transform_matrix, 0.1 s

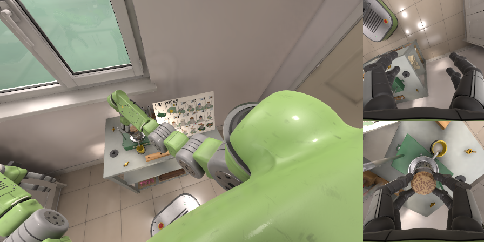R 637 -81 161, 0 0 -100, -32 95 0, 39, tips 19 -27 146, 18 27 146, -18 27 146, -18 -27 146. L 558 375 257, 0 0 -100, 69 73 0, 107, tips 18 62 147, 18 -61 147, -18 -62 147, -18 62 146. Base. Camera 93 -44 855, 47 -36 -81, -61 -79 0
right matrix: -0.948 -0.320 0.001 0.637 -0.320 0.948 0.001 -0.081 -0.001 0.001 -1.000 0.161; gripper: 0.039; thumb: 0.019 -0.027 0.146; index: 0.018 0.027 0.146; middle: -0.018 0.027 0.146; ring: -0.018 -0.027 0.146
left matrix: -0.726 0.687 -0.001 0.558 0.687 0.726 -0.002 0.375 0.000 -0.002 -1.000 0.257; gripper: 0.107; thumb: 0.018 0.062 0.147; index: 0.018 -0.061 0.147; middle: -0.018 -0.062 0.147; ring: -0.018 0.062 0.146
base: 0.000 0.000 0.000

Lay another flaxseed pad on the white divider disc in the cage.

right matrix: -0.947 -0.320 0.001 0.638 -0.320 0.947 0.001 -0.080 -0.001 0.001 -1.000 0.155; gripper: 0.024; thumb: 0.019 -0.019 0.144; index: 0.018 0.017 0.143; middle: -0.018 0.017 0.143; ring: -0.017 -0.016 0.143
left matrix: -0.726 0.687 -0.002 0.558 0.687 0.726 -0.001 0.375 0.000 -0.002 -1.000 0.257; gripper: 0.108; thumb: 0.018 0.063 0.147; index: 0.018 -0.062 0.147
